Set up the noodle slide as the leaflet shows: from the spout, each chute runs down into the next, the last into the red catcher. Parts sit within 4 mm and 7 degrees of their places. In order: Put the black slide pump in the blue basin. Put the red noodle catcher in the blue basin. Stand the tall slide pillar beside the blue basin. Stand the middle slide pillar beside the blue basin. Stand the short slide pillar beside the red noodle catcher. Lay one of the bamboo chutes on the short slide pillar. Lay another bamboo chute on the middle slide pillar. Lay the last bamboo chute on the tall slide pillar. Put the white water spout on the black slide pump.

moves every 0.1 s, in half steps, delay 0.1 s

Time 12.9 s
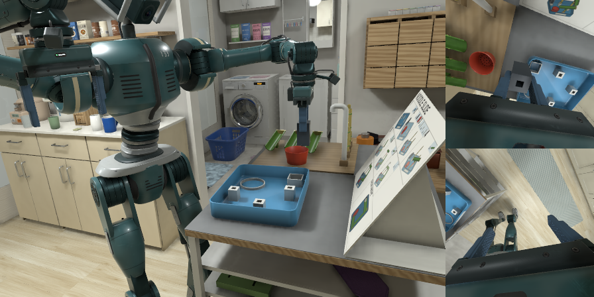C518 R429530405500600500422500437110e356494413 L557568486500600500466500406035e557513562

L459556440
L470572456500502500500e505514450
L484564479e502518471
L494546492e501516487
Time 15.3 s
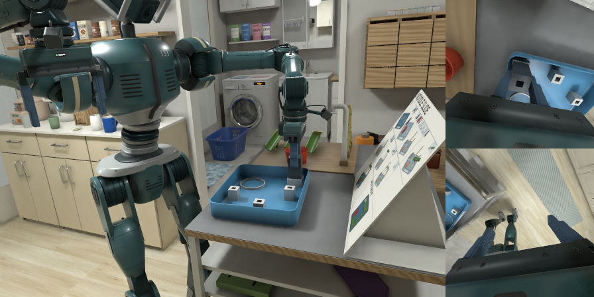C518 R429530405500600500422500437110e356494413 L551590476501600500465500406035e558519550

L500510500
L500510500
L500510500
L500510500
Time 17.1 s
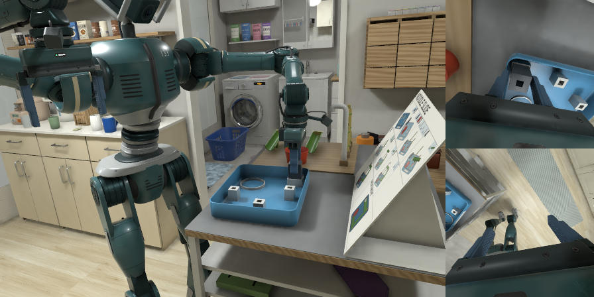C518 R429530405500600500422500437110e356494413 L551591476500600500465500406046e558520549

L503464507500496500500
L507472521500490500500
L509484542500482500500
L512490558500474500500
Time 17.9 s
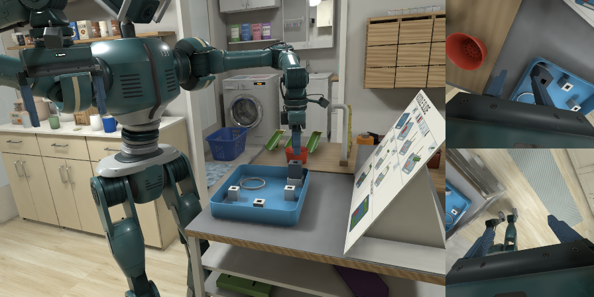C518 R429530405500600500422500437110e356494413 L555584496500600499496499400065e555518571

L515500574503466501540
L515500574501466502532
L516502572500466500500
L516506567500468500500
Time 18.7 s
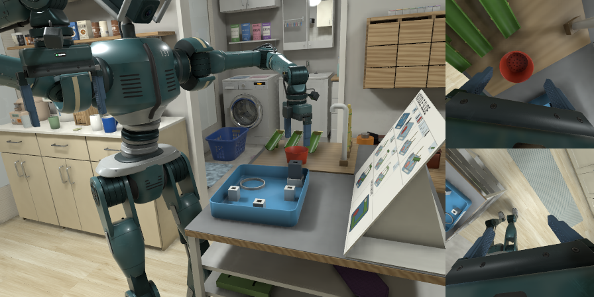C518 R429530405500600500422500437110e356494413 L561587520500600500535500406106e545519593

L501502502
hold
hold
L501510502
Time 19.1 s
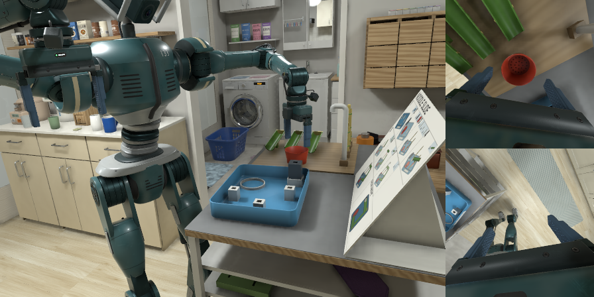C518 R429530405500600500422500437110e356494413 L561587520500600499535500406106e545519593

L500520504502498499500
L497534503
L498540501
L500534500
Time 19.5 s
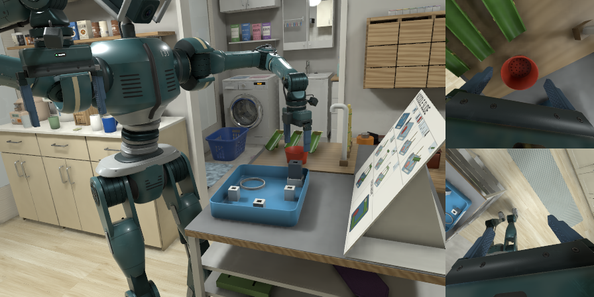C518 R429530405500600500422500437110e356494413 L561593521500600500536500407106e546520592

L500524500
L500512500
hold
hold
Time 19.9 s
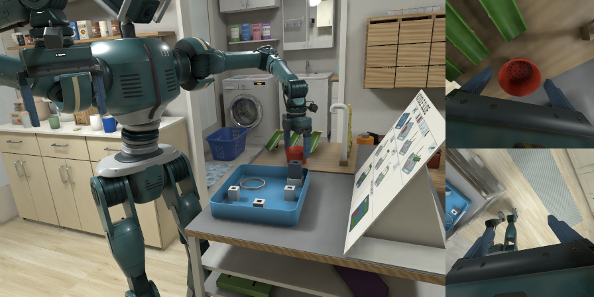C518 R429530405500600500422500437110e356494413 L561597521500600500536500407106e546520591

L500500500500500500460
L500500500500500500460
L500500500500500500460
L500500500500500500460
L500500500500500500460
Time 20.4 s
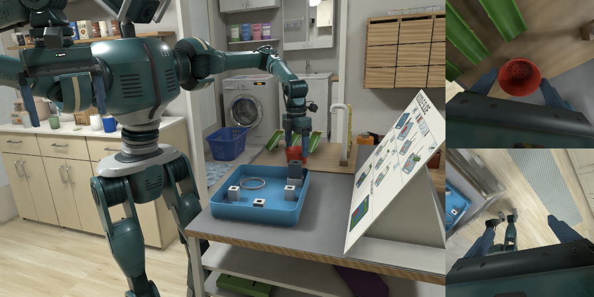C518 R429530405500600500422500437110e356494413 L561597521500600500536500407081e546520591

L500500500500500500490
L500500500500500500490
L500500500501500502490
hold
L500500500500500500500
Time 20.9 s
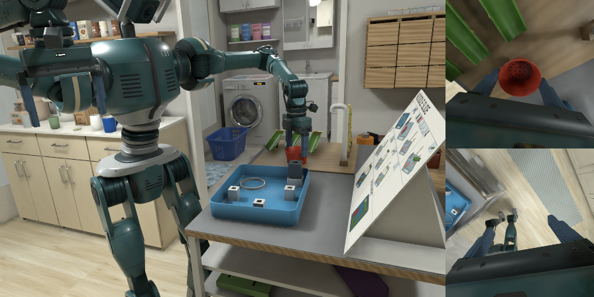C518 R429530405500600500422500437110e356494413 L561597521499600501536501407080e546520591

hold
hold
hold
L500492500
L497484499
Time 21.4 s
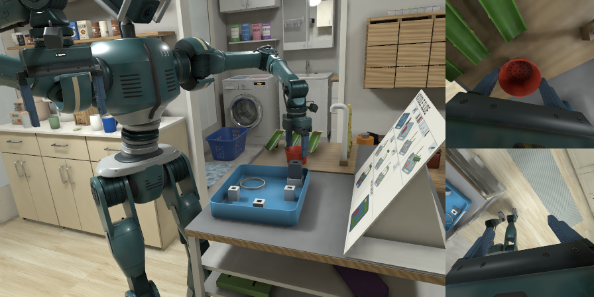C518 R429530405500600500422500437110e356494413 L561596521500600500536501407080e546520592

L489474490
L477470477
L464466461
L455466452500498500500
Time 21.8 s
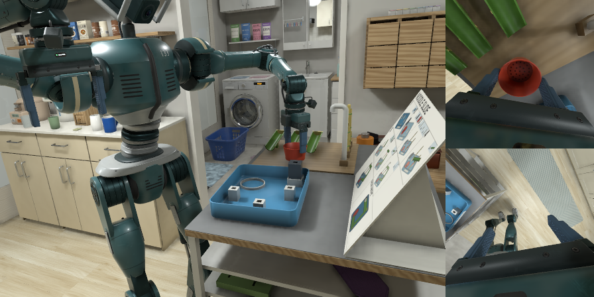C518 R429530405500600500422500437110e356494413 L558591518500600500536500407080e547520590

Re498500501 L460476458e519492468
L469484468
L469482468498498501500
L458480459
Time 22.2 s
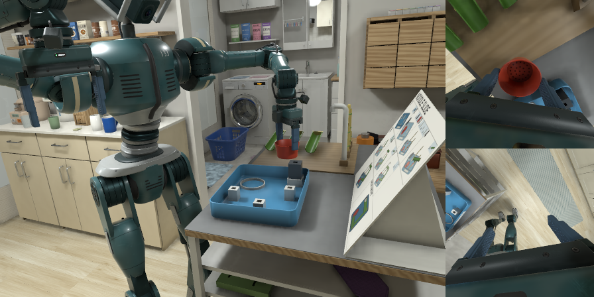C518 R429530405500600500422500437110e356493413 L549585509500600500537500407080e551518583

L445478443500498500500
L436480432501498502500
L436486434e524490415
L442492442498498501500e518488425
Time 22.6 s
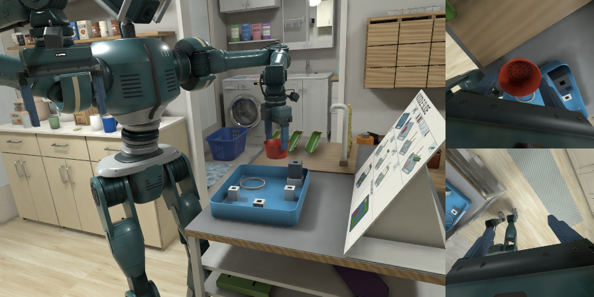C518 R429530405500600500422500437110e356493413 L537581498500600501539501408080e556517568

L455494456498498501500
L466498467
L467504464500498500500
L460514458
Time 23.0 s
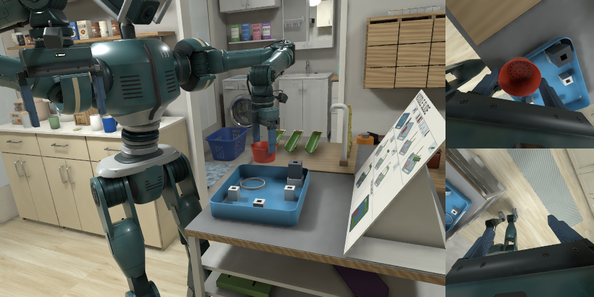C518 R429530405500600500422500437110e356494413 L527581488500600501540501408080e558516555

L457530456498498501500
L461546460
L475546478
L490538491500500500500
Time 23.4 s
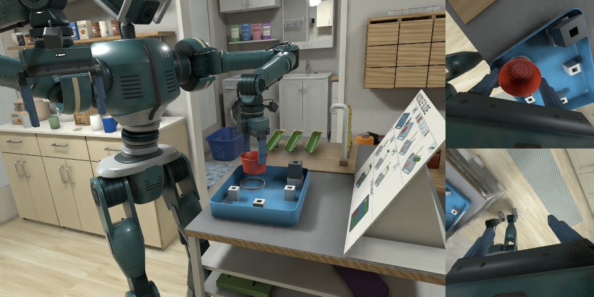C518 R429530405500600500422500437110e356494413 L519589480500600500541500409080e558520543

L497520499
hold
L500500500
hold
hold
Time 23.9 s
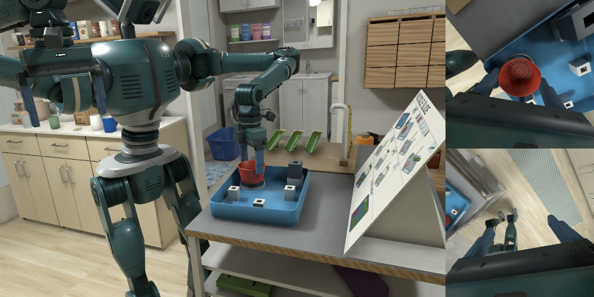C518 R429530405500600500422500437110e356494413 L519592480500600500541500409080e558521542

L500504500
L500506500
L501508502
L501508502
L500510500
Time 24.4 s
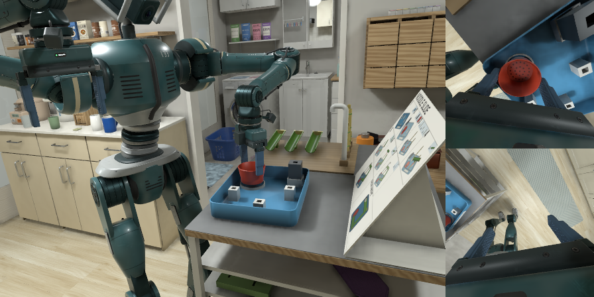C518 R429530405500600500422500437110e356494413 L519593480500600500541500409080e558522542

L500510500
L500510500
L500510500
L500510500
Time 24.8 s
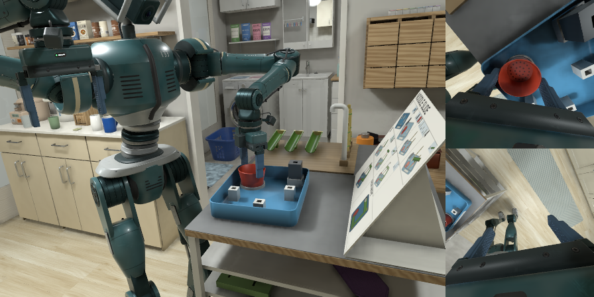C518 R429530405500600500422500437110e356494413 L519595480500600500541500409080e557523542

L500510500
hold
hold
hold
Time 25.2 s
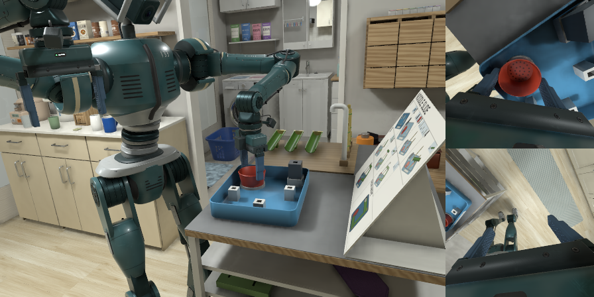C518 R429530405500600500422500437110e356494413 L519597480500600500541500409080e557524542

L500502500500500500511
hold
hold
hold
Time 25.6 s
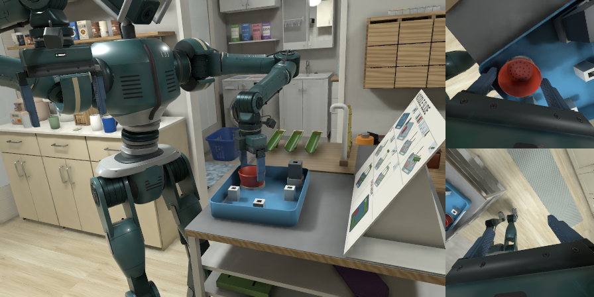C518 R429530405500600500422500437110e356494413 L519597480500600500541500409091e557524542

L500498500
L500492500
L500484500
L500478500
L508474508500498500500
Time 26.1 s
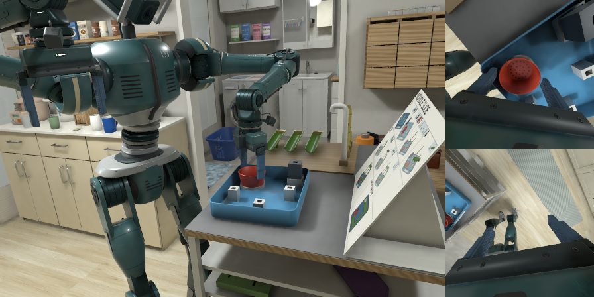C518 R429530405500600500422500437110e356494413 L519594480500600500541500409091e557523542

L524468520500494500500e503480536
L545462537500488500460e503472562
L561458556500484500460
L573460567502482499460
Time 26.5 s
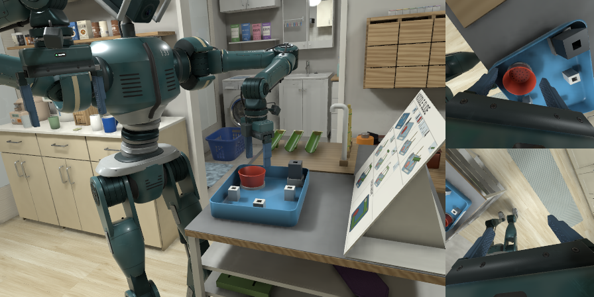C518 R429531405500600500422500437110e356494413 L527586487500600500548500412078e558518555

L579456571502480499462
L579460572502480499500
L579460572500480500500
L581460572500480500500
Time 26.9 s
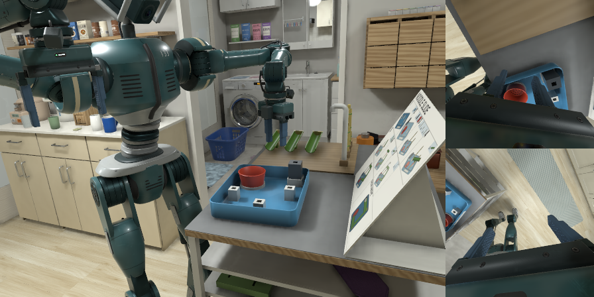C518 R429530405500600500422500437110e356494413 L544577502500600500560500420042e553517577

L579460571502480499500
L580460570502480499500
L580460570502480499500
L580464570502480499500
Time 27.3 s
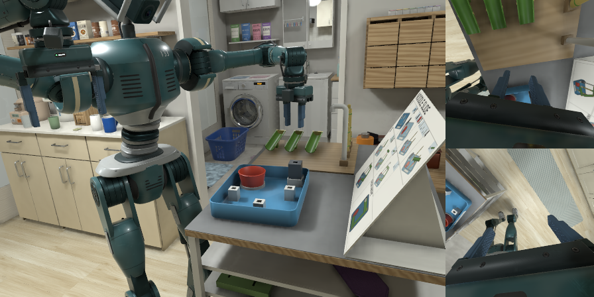C518 R429530405500600500422500437110e356494413 L562569517499600500571500430040e547517591

L583464566502480499500
L590468561502480499500
L596472554502480499500
L600478550502478499500
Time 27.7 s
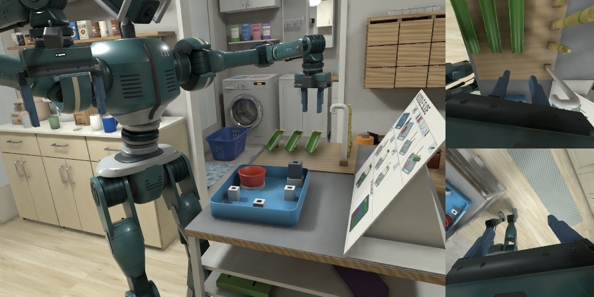C518 R429530405500600500422500437110e356494413 L583561531499600500582501443040e544517595

L602484543501478497500
L605488535501480497500
L603494527502482499500e526486454
L587498519502484499500e525484452
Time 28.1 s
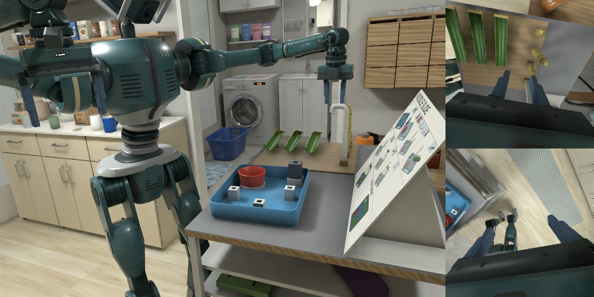C518 R429530405500600500422500437110e356493413 L603559538498600500589501454040e548516588

L564498512501488497500e520488461
L539500505e511496476
L517500499501498497500e507496486
hold
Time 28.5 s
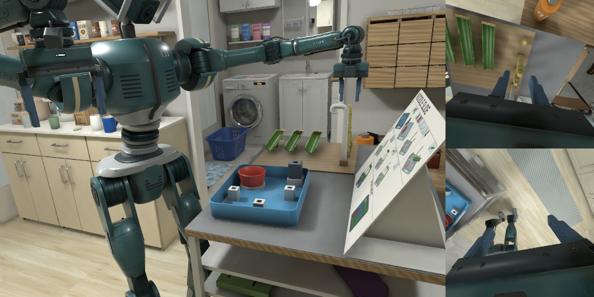C518 R429530405500600500422500437110e356494413 L612558539499600500591501459040e551514582

hold
hold
L499514498499500498500
L497532497
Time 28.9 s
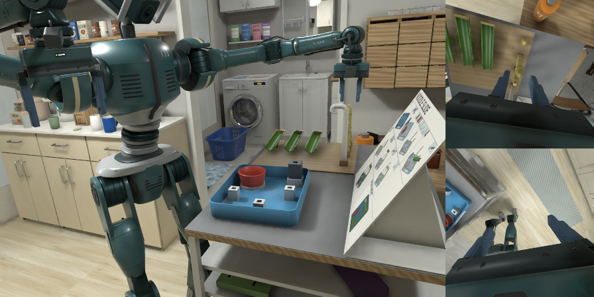C518 R429530405500600500422500437110e356494413 L612559539500600500591500459040e551514582

L497552499499500498500
L500562500
L500552500
L498536501
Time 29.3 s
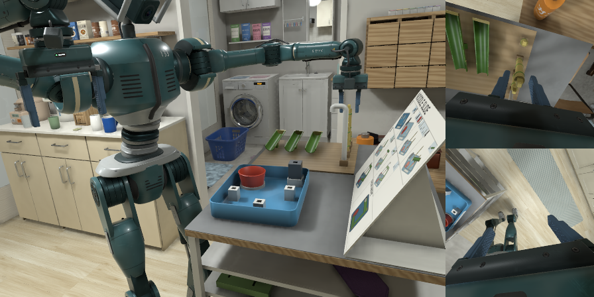C518 R429530405500600500422500437110e356494413 L612572539501600499591499459040e551516584

L498518501
hold
hold
L500500500500500500460
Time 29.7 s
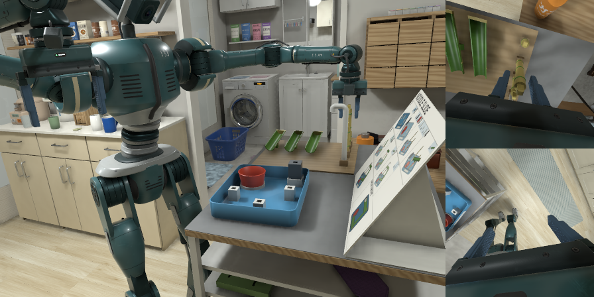C518 R429530405500600500422500437110e356494413 L612573539501600499591499459040e550517584

hold
hold
hold
hold
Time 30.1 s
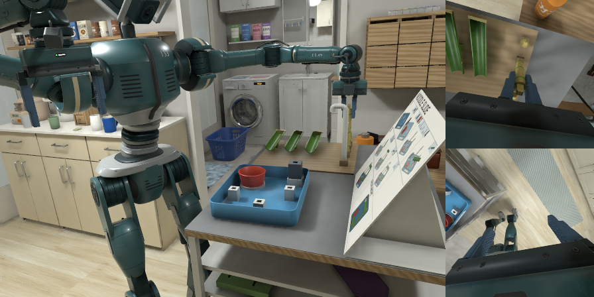C518 R429530405500600500422500437110e356494413 L612573539501600499591499459019e550517584

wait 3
L500488500
L500476500
L502464499
L499456498
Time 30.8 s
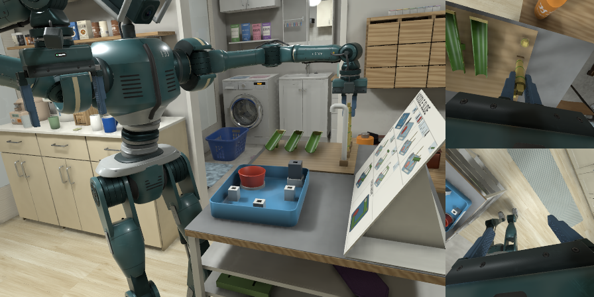C518 R429530405500600500422500437110e356494413 L612569539501600499591499459019e550516584

L485456491
L468462481
L449466474
L441468469
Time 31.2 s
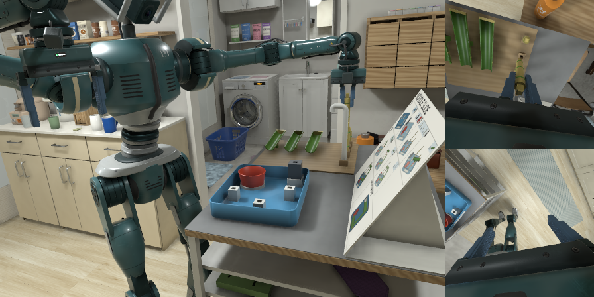C518 R429530405500600500422500437110e356494413 L605560536501600500591499459019e549515586

L449474472
L462482477
L461486475
L452482464500498500500
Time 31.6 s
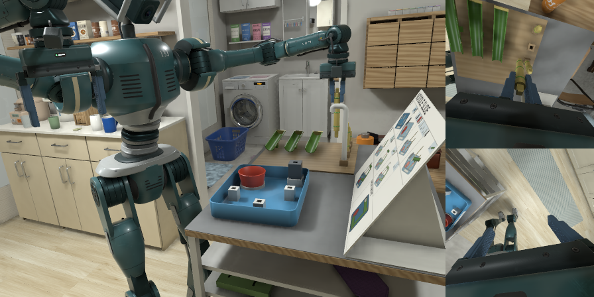C518 R429530405500600500422500437110e356494413 L595556530501600500591499459019e548515588

L438480446
L430480430501498502500
L429486417e517484464
L434490413499498503500e520480456
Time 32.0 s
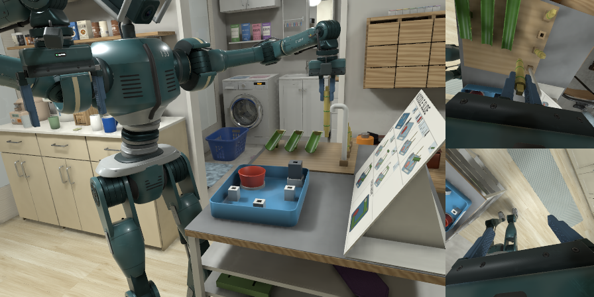C518 R429530405500600500422500437110e356493413 L583552519501600500592499461019e550514584

L439494411e522484449
L445498408e523486438
L446500406e522482430
L446500406500498500500
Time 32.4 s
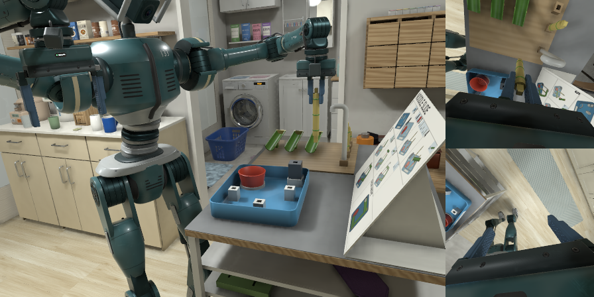C518 R429530405500600500422500437110e356494413 L570551500500600500592500461019e555510571

L445500404
L449500407498498501500
L448500405
L446502406498498501500
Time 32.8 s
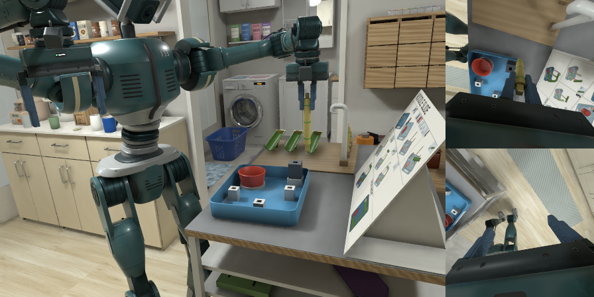C518 R429530405500600500422500437110e356494413 L558551480500600500593500463019e557507552

L446506406
L447514408500498500500e489488409
L453530418e486498419
L463542435
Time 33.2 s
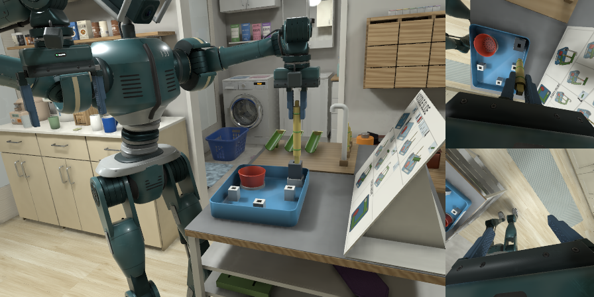C518 R429530405500600500422500437110e356494413 L546553460500600501593500464019e555506533

L479546461
L491538484
L498522496
hold
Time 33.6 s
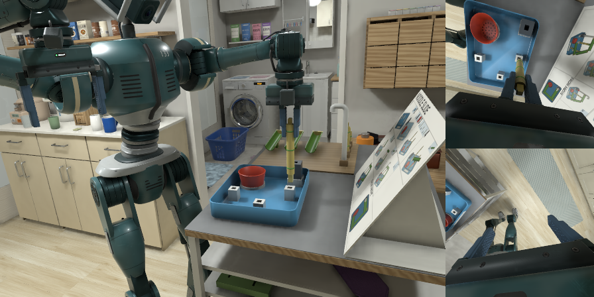C518 R429530405500600500422500437110e356494413 L542562453500600500593500464019e554509527

hold
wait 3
L501500502
hold
hold
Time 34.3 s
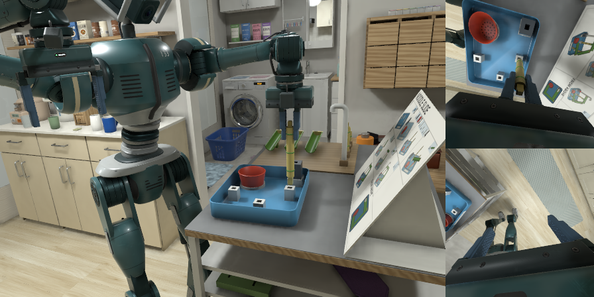C518 R429530405500600500422500437110e356494413 L542562453500600500593500464019e554509528

hold
L498506501
L496510500
L496508500
hold
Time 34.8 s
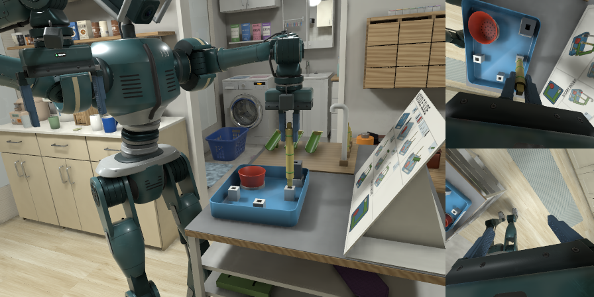C518 R429530405500600500422500437110e356494413 L541564453500600500593500464019e554510527

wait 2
L500502500
L500504500
L500506500
L500508500
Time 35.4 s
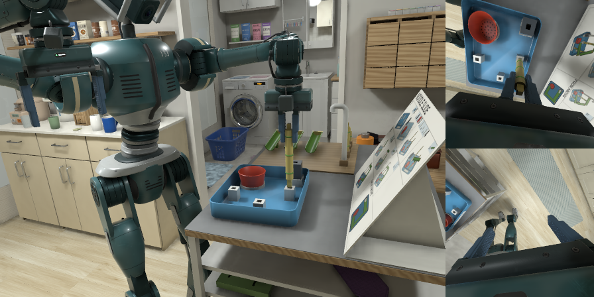C518 R429530405500600500422500437110e356494413 L541564453500600500593500464019e554510527

L500510500
L500512500
L500510500
L501510502
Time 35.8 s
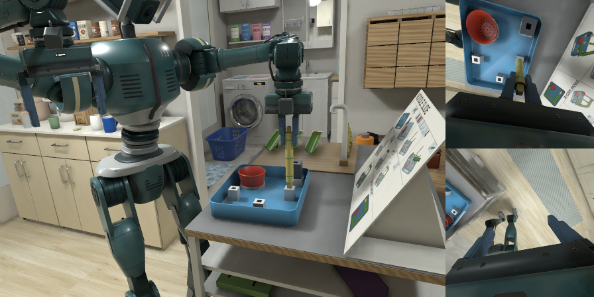C518 R429530405500600500422500437110e356494413 L541567453500600500593500464019e554511527

L501510502
L500510500
L500510500
L500510500
